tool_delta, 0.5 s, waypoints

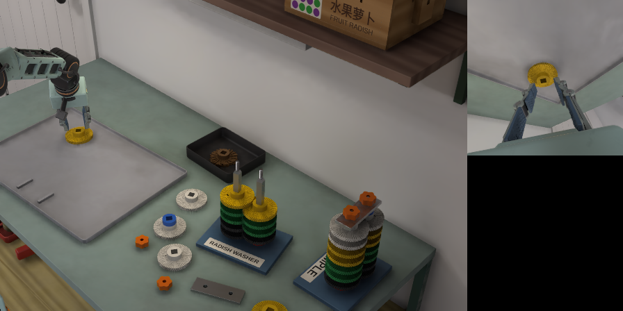R -453 1056 1589, -8 91 41, -98 1 -20, 45. Base. Camera 1116, 0 59 80, 100 0 0

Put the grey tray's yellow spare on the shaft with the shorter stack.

R506499516500499500500 B500500500
